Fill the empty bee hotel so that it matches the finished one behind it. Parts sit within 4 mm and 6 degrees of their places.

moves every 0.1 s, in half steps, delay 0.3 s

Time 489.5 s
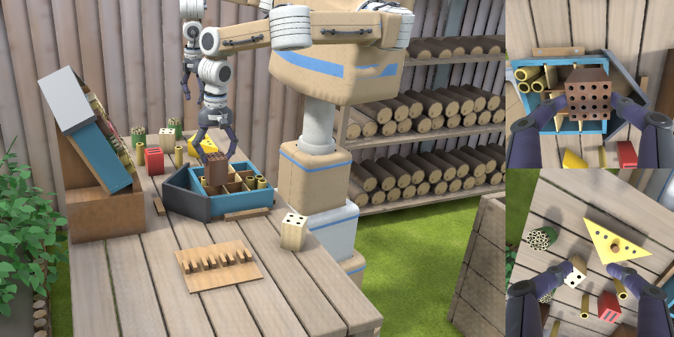C525 R454626658500600500571501429042t500471646i500529646e456533705 L481630546500600500407501464046t500531646i500468646e524540523

L503528499
L503528499
L504540499
L504546499
L503546499
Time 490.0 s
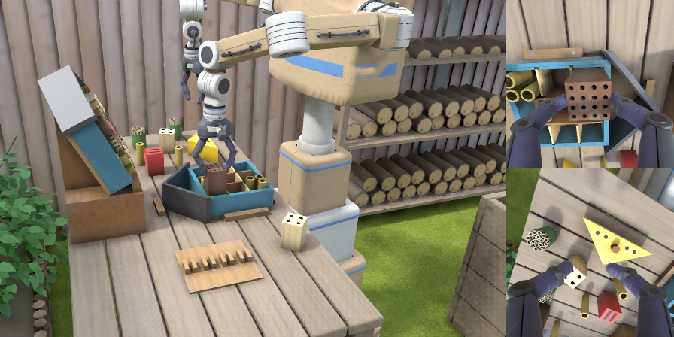C525 R454626658500600500571501429042t500471646i500529646e456533705 L480641546500600499406500465046t500531646i500468646e523545526

L503538499
L503530499
L504514499
hold
hold
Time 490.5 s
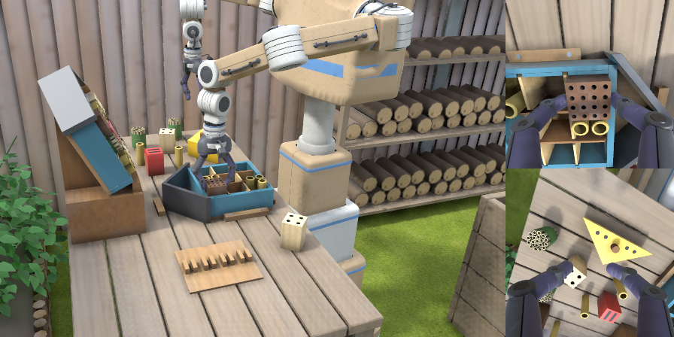C525 R454626658500600500571501429042t500471646i500529646e456533705 L480652546501600499406500465046t500531646i500468646e522553529

Lt500489497i500517496
Lt500496499i500506499
Lt500501500i500499500
L505494498t500503500i500497500
L517476489500506500500t500504500i500495500
L533458478500512500500t500517500i500483500
L558458461500522500500t500517499i500486500
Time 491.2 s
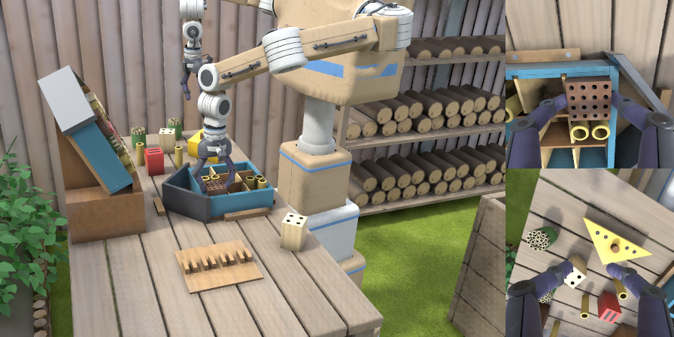C525 R454626658500600500571500429042t500471646i500529646e456533705 L480652546500600499406500465050t500533646i500466646e523553529

L581470446500530500500t500511500i500491500
L590482436502534501500t500502500
L593490435503536499500
L595494436501536498500
L592496437501536498500t500499500
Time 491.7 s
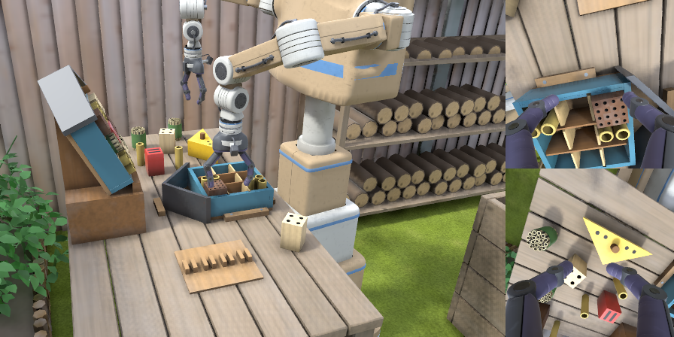C525 R454626658500600500571500429042t500471646i500529646e456533705 L495645535499600499401499485081t500550646i500452647e533545510

L592500437501536498500e573484443
L590500438501534498500e578494447
L590504438501534498500e589508451
L585510441500532500500
L567520454500526500500
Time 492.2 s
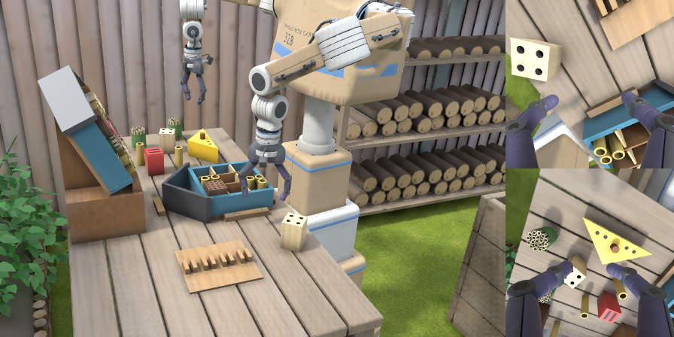C525 R454626658500600500571500429042t500471646i500529646e456533705 L518644519500600500402500517080t500549646i500452647e552542493

L547526468500520500500e550528484
L525520483
L510506495
L502498501
hold
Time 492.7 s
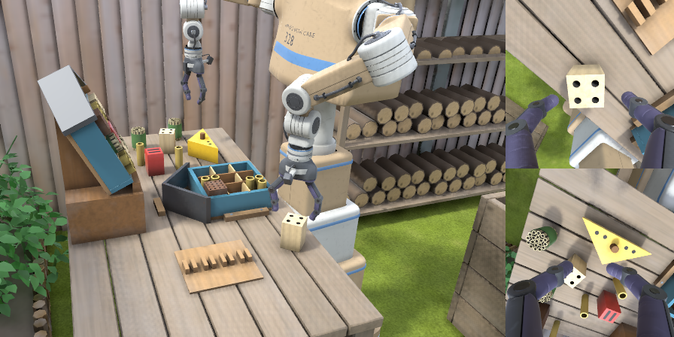C525 R454626657500600501571501429042t500471646i500529646e456533705 L533649508500600500407500537080t500549646i500452647e570546485

hold
hold
L499498502
L499498504
hold
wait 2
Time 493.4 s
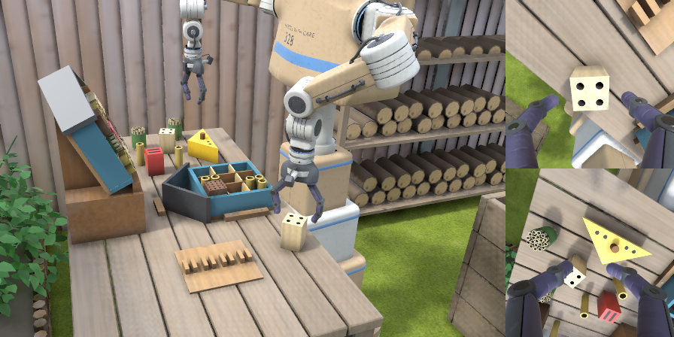C525 R454626657500600501571501429042t500471646i500529646e456533705 L533650508500600500407500537080t500549646i500452647e570547485

L503518499501502498500t500489500i500512500
L501534498
L503528499t500491500i500512500
Lt500489500i500512500
Lt500499500i500502500
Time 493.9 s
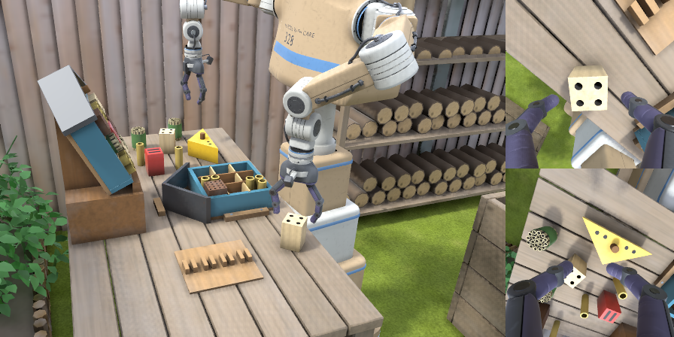C525 R454626657500600501571501429042t500471646i500529646e456533705 L533652508501600501407501538068t500543646i500458647e568549486

Lt500495499i500508499
Lt500491498i500514497
L499492502t500484496i500523493
L499466504i500521494
L497434509500496500500t500484496i500522494
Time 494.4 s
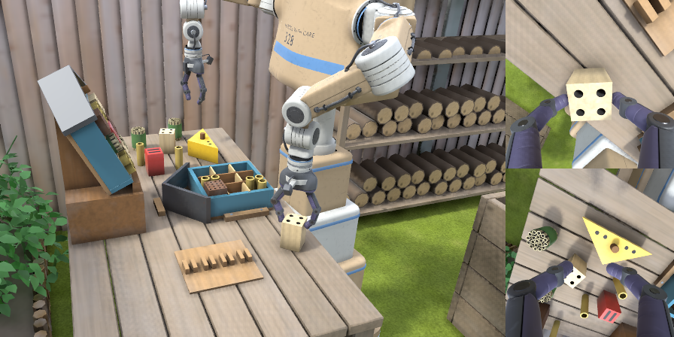C525 R454626657500600501571501429042t500471646i500529646e456533705 L533655508501600500408500538048t500534646i500469647e568550486

L491410526500490500500
L483404543500486500500
L473420565498480499500
L463440580499474497500e424462530
L456462595501468498500
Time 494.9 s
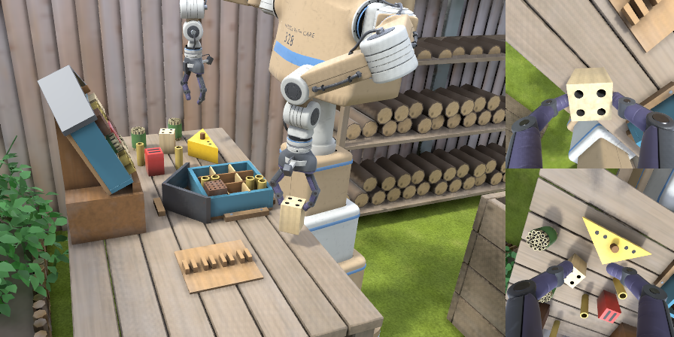C525 R454626657500600501571501429042t500471646i500529646e456533705 L531639513500600501405500533046t500533646i500470646e568541486

L455482598500466500500
L457492604502466501500
L458496602502466501500
L458498602502464501500e418494577
Re499498497 L456498599500464500500e423486587
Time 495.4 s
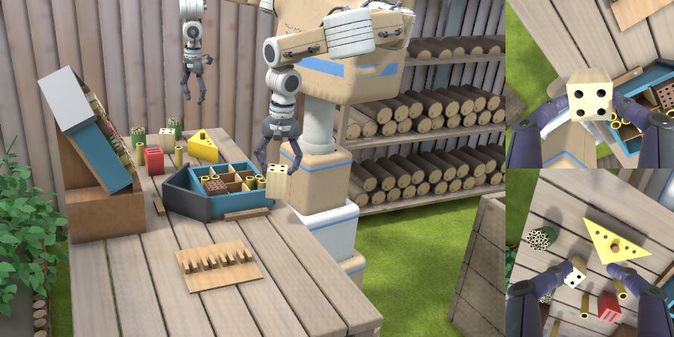C525 R454626658500600501571501429042t500471646i500529646e455533705 L520630536500600500400500506046t500533646i500470646e546537497

L455496598500466500500e431492588
L457496597502468501500
L464498583501472503500
L472498567499476502500e467500563
L485496537e482494538
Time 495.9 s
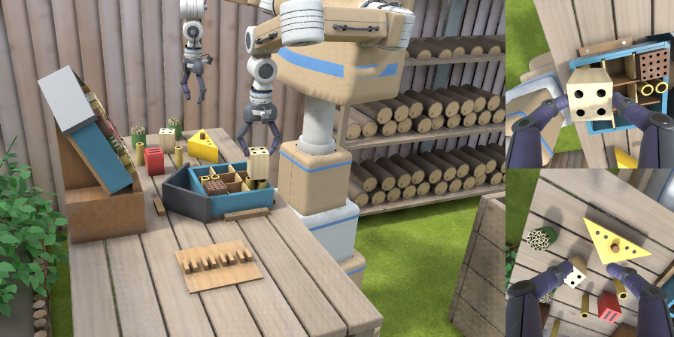C525 R454626658500600500571500429042t500471646i500529646e455532705 L508630562501600500403501476046t500533646i500470646e527536519

L498496512502496501500e496496511
hold
L503498497
hold
L505498498499500502500
